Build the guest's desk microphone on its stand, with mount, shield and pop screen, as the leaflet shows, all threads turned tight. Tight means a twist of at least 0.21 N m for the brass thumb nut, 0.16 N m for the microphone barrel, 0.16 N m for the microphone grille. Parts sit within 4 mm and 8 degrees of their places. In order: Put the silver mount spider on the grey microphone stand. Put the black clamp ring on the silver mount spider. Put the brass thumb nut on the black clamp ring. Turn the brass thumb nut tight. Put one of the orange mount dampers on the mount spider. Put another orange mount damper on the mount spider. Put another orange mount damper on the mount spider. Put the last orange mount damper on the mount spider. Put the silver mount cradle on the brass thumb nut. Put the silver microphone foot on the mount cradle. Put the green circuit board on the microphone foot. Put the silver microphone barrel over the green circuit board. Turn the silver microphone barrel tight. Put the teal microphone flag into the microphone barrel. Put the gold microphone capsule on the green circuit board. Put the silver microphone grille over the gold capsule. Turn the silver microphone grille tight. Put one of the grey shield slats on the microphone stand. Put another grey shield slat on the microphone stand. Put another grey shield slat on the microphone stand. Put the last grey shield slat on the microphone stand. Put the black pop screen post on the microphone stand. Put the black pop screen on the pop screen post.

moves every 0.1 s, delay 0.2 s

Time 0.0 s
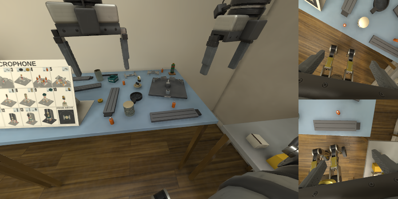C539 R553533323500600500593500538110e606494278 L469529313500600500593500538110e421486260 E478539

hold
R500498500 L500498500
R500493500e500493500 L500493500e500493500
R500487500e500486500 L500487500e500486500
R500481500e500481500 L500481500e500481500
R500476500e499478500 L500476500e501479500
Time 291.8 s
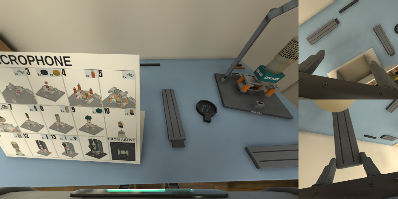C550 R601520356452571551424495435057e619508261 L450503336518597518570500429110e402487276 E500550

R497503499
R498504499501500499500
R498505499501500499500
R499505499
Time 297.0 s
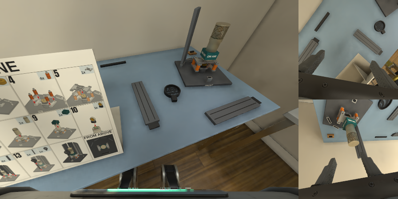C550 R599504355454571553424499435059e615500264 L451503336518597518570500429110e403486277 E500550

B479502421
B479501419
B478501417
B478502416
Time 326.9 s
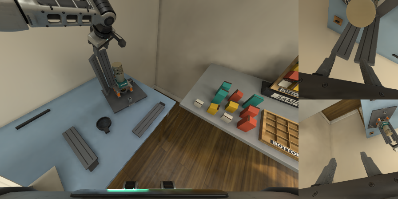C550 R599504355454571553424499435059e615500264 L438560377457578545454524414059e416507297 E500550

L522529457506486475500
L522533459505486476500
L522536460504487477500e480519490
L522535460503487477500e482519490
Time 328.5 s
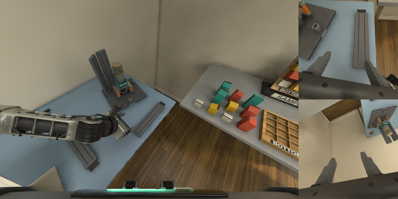C550 R599504355454571553424499435059e615500264 L476615307535576555573515433082e387552276 E500550

L504507493
hold
hold
hold
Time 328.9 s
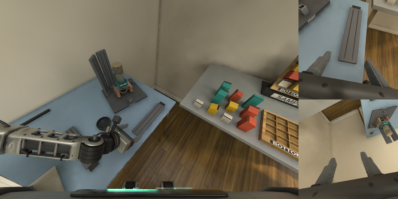C550 R599504355454571553424499435059e615500264 L480623299543571556579500438082e387561270 E500550

L502503502
L505507504500500499500
L507514506
L507518507500499500500
L506518507
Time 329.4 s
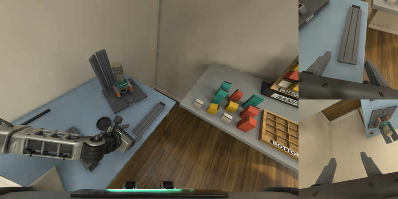C550 R599504355454571553424499435059e615500264 L481624300544571555578500438082e388562271 E500550

L504515505
L502510504
L501506502
hold
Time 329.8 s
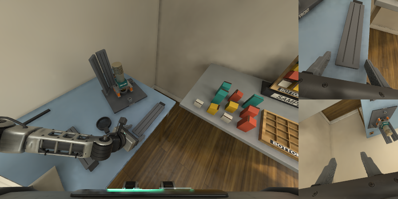C550 R599504355454571553424499435059e615500264 L483632303543571556579500439082e392567272 E500550

L500501500
L500500500500500500466
hold
L500500500
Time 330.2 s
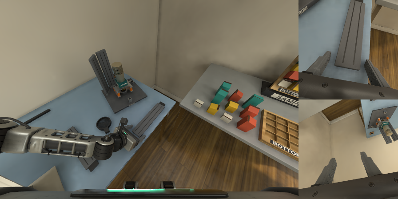C550 R599504355454571553424499435059e615500264 L484633303543571556579500439082e393568272 E500550

hold
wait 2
L500496500e500496504
L500491500
L501482503501501501500
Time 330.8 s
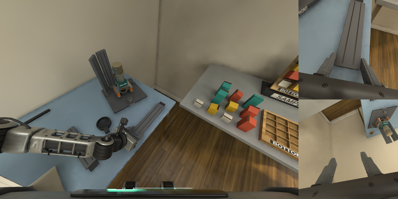C550 R599504355454571553424499435059e615500264 L484633303543571556579500439057e393568272 E500550

L501474507502503504500
L501468516505505508500
L501464526508508513500e507474525
L502461532510511517500e512467530
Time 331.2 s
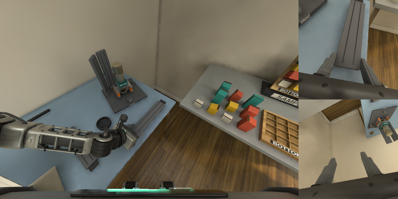C550 R599504355454571553424499435059e615500264 L484626304542571556578503437057e392563275 E500550

L502459536511512520500e515463530
L503459537510512520500e517461527
L502459537510512521500e517457524
L501459538509513521500
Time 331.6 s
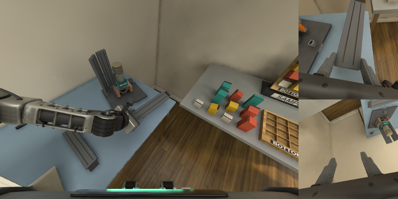C550 R599504355454571553424499435059e615500264 L484609317533573560563530428057e397550287 E500550

L499460538509513522500
L495461539509514523500
L491462540509514524500
L488463540508514525500
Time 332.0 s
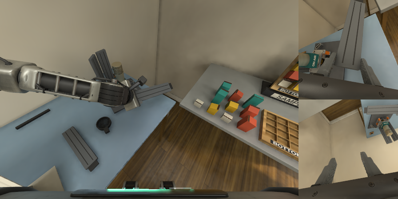C550 R599504355454571553424499436059e615500264 L485592334521574564534556424057e404531295 E500550

L486464540507514526500
L486463541506515526500e514467499
L485463541505515527500e515468498
L486463541505514527500
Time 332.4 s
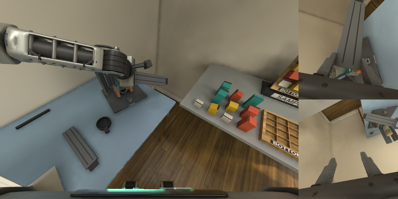C550 R599504355454571553424499435059e615500264 L480576351508572569493569428057e409515296 E500550

L486463540504514527500
L486463540503514528500
L485464540502514528500
L483471536502513529500
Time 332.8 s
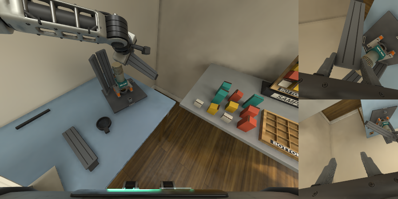C550 R599504355454571553424499436059e615500264 L474560369494568573451562438057e416503296 E500550

L480481531501513530500
L474499521500514531500e508497501
L469516512499513531500e498505502
L471525505498511526500e492513504
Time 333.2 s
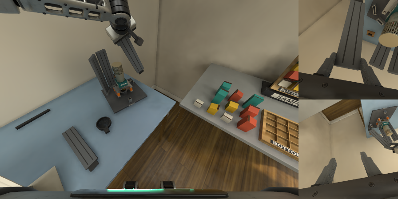C550 R599504355454571553424499436059e615500264 L466547385480562576418533452057e424499297 E500550

L477527502498508520500e490519505
L487523501499504512500e492520505
L496518500499501504500e497515505
L499512499
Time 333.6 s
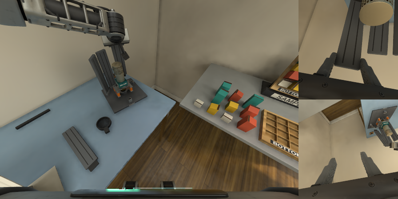C550 R599504355454571553424499435059e615500264 L454556389470554579406496467057e421503298 E500550

L500508499500500500500
hold
hold
hold
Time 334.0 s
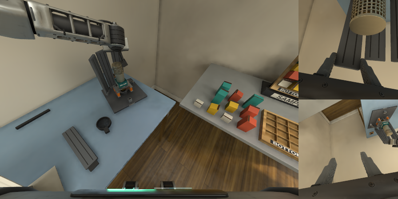C550 R599504355454571553424499435059e615500264 L453562389469553579406493468057e420508299 E500550

L500502500
L500505500
L500506500
L500504500
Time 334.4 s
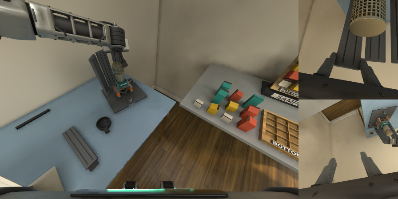C550 R599504355454571553424499435059e615500264 L453563389469553579406493468057e421508299 E500550

L500502500
hold
L502500499
L503501498
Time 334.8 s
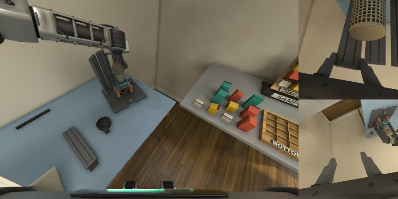C550 R599504355454571553424499435059e615500264 L453565389469553579406493468057e421509300 E500550

L503501497
L503500498
L501499502498501500500
L499499507495501499500
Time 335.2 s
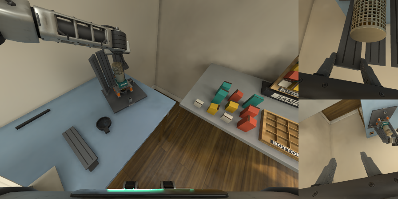C550 R599504355454571553424499435059e615500264 L454565388469553579406493468057e421509300 E500550

L496499512493500498500
L495499515492500497500
L494498516492500497500
L494499516492501497500
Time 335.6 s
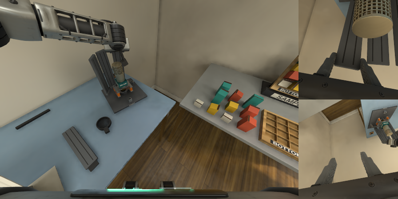C550 R599504355454571553424499435059e615500264 L453564392470559575405492469057e422509300 E500550

L493500515493501497500
L494500513495500497500
L494501510497500497500
L493500507498500498500
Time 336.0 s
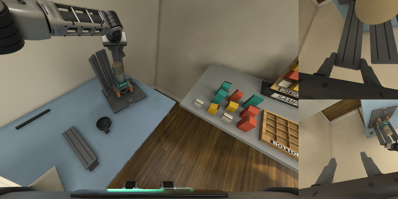C550 R599504355454571553424499435059e615500264 L450564399474569568405493471057e425512302 E500550

hold
L498500501501500500500
hold
hold
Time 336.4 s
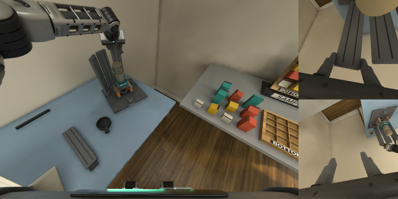C550 R599504355454571553424499435059e615500264 L448565401476572565405495471057e427515303 E500550

L500499501
hold
hold
L500499502
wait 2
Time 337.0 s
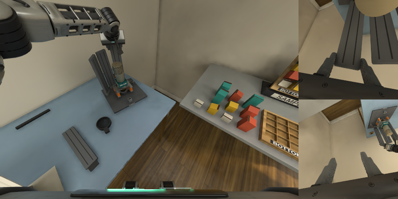C550 R599504355454571553424499435059e615500264 L448565401476572565405495470057e426515303 E500550

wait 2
L498500500502500500500
L497502500502500499500
L496503500502500499500
L496504500502500499500
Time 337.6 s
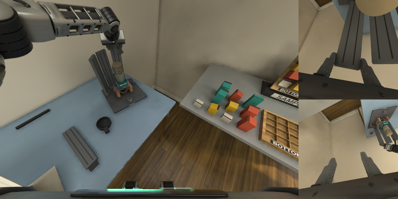C550 R599504355454571553424499435059e615500264 L448565401476572565405495470057e426515303 E500550

L497505501
L498506501
L499506501501500500500
L499505501
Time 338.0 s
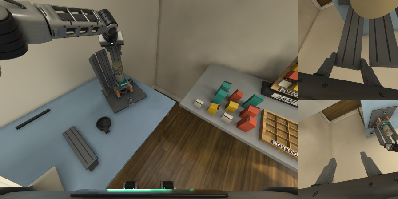C550 R599504355454571553424499435059e615500264 L447566401477572566405497470057e424515302 E500550

L499505501
L499503501
hold
L500501501
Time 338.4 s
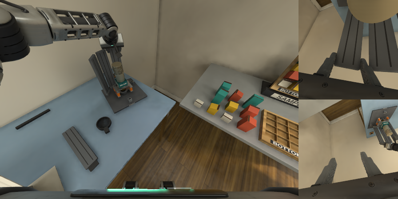C550 R599504355454571553424499435059e615500264 L446569401478572566405498470057e424517303 E500550

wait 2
L500501501501501500510
hold
L499501501
hold
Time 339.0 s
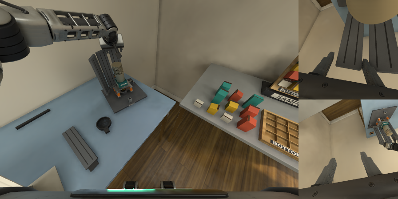C550 R599504355454571553424499435059e615500264 L446569401478572566404498471067e424517303 E500550

hold
L500500500500500500492
L500499500
L500497500
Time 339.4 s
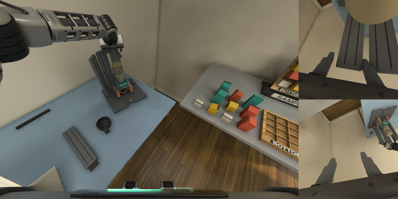C550 R599504355454571553424499435059e615500264 L446569401478571567404498471067e423517302 E500550

L500493500
L500490500
L500486500e502491499
L500483500
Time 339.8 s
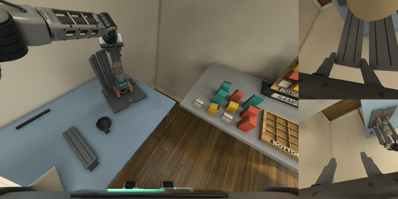C550 R599504355454571553424499435059e615500264 L446567401478571567404498471059e423516302 E500550

L501482497499499500500
L501484491498499498500
L501491480496499495500
L501502465493498492500
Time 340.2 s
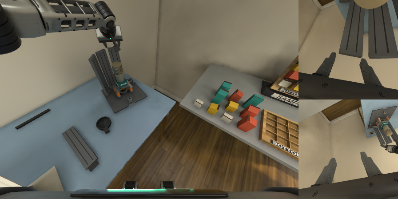C550 R599504355454571553424499435059e615500264 L446560400478572566405498470059e424512302 E500550

L502511453490497490500e470490485
L503516446488496489500
L503519443487496489500
L502519443487496489500
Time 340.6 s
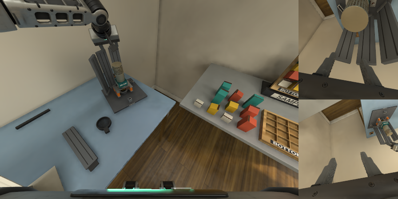C550 R599504355454571553424499435059e615500264 L447561384486581557406506467059e414508297 E500550

L496521447486495488523e470505481
L487523453486495488500e470508479
L477526459486495489500e469513477
L468527465485495489500e469519476
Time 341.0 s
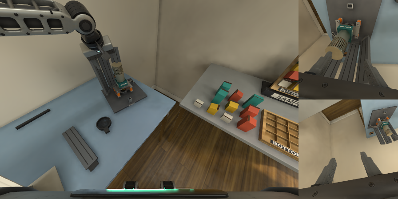C550 R599504355454571553424499435059e615500264 L446570360497592540410515458082e400509288 E500550

L462528468485495489500e471519474
L460529469485495489500
L461529470485494490500
L460528470484494491500
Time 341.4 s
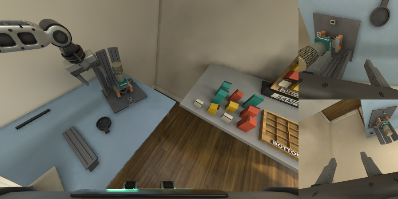C550 R599504355454571553424499435059e615500264 L432581345511597520417520448082e386516277 E500550

L461528470484495491500
L462528470485495491500
L464530469485495492500
L467532468485495493500e496509492
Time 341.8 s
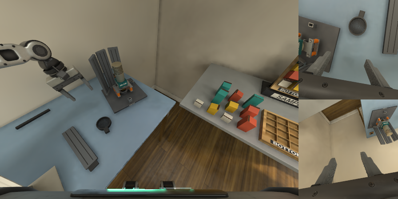C550 R599504355454571553424499435059e615500264 L415594332524597498424518437082e378524267 E500550

L468533468485495493500
L469533469485496493500
L469533469485496494500
L471531470486496494500
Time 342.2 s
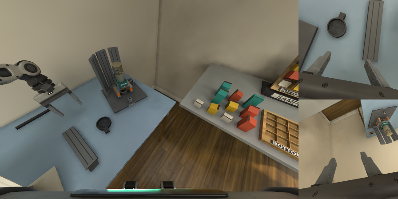C550 R599504355454571553424499435059e615500264 L400608318537591479431511428082e376529263 E500550

L476526475488497495500
L483518483492498497500
L491510491495499499500
L496504496
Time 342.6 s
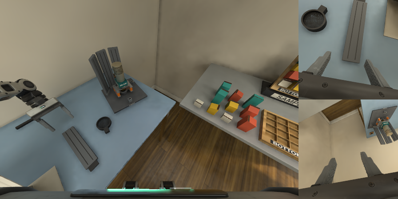C550 R599504355454571553424499435059e615500264 L389620306546582464436502423082e377536266 E500550

hold
hold
hold
hold
hold
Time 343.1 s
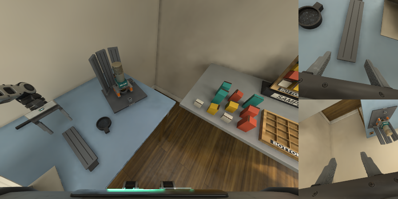C550 R599504355454571553424499435059e615500264 L387622304546580462436500423082e378538267 E500550

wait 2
L501505499
L503510497
L505516496499499500500
L506520495
L506519495
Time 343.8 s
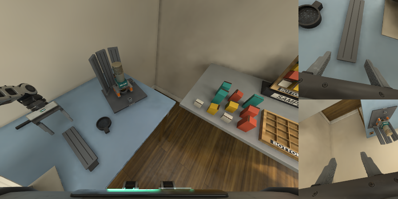C550 R599504355454571553424499435059e615500264 L388624304546580462436500423082e378539267 E500550

L505516496
L503511498
L501506499
L500502500
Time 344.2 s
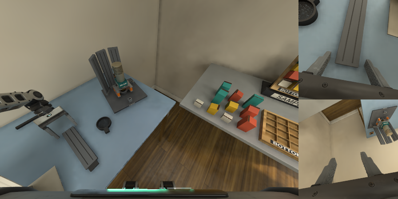C550 R599504355454571553424499435059e615500264 L390632302546580462437500423082e380543268 E500550

L500501500
hold
L500501500500500500467
hold
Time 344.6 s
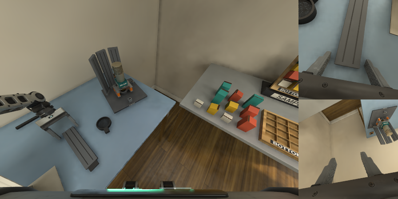C550 R599504355454571553424499435059e615500264 L390634302546580462437500422082e380544269 E500550

hold
L501501500
hold
hold
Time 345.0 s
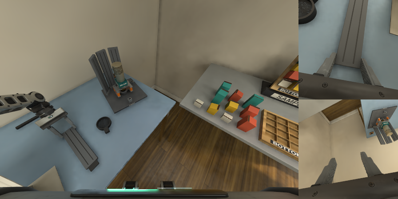C550 R599504355454571553424499435059e615500264 L390634302547580462437500422057e380544268 E500550

hold
L500496500
L501491500
L504482503502500499500
L509476507505501498500
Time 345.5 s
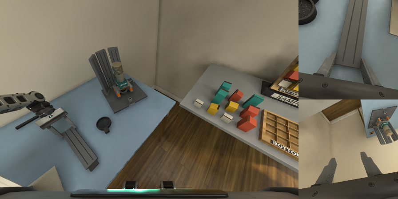C550 R599504355454571553424499435059e615500264 L391632301546580462437500422057e380544268 E500550

L518472516510503496500
L528471524515504493500
L536471530519505493500
L539471533522505493500
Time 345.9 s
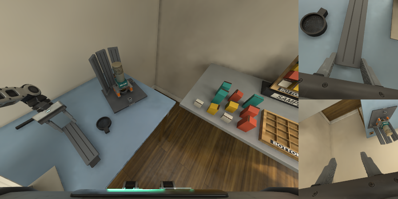C550 R599504355454571553424499435059e615500264 L396622307549582470435512425057e376538263 E500550

L540471534523506493500
L540471534523506494500
L541471533523505495500e500494502
L541471532523505497500e501493504
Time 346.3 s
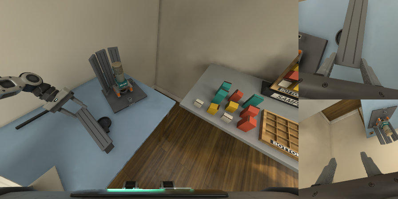C550 R599504355454571553424499435059e615500264 L413609321555583494431541440057e374535259 E500550

L543472529522506499500e502493506
L544472527521506501500
L544472526521505503500
L545472525521505504500
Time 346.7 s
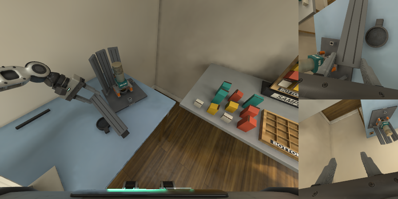C550 R599504355454571553424499435059e615500264 L432597334557580517428559463057e375532260 E500550

L545472524521505505500
L545472525521505505500e513489523
L545472525520504505500e517484527
L544472525520504506500e520486528
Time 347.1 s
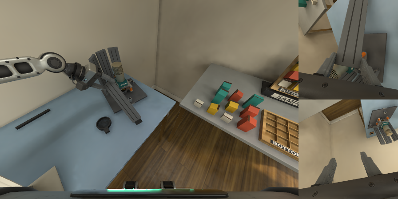C550 R599504355454571553424499435059e615500264 L451585346553576538422561489057e378529268 E500550

L539472526521504508500
L531473529522504510500
L515473535523503514500
L498474541525502518500
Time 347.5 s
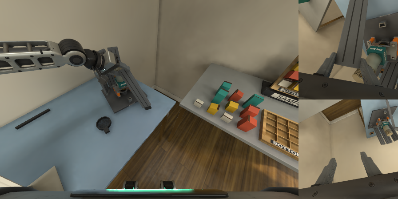C550 R599504355454571553424499436059e615500264 L470573357549566557415552512057e386523279 E500550

L486474545526502521500
L480476546525501523500
L480482540521500520500
L484491530516500515500
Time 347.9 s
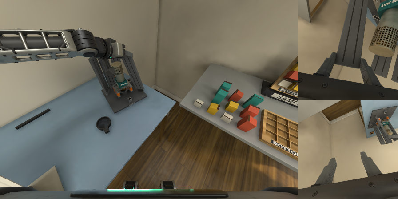C550 R599504355454571553424499435059e615500264 L469561375534552578406518529057e394521287 E500550

L490503517510499509500
L495510507504499504500
L498510502
L498507501
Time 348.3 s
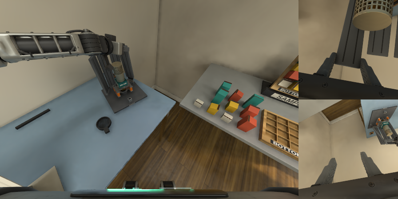C550 R599504355454571553424499435059e615500264 L463559386525541588405493530057e397522290 E500550

L499504500
hold
hold
L499502500
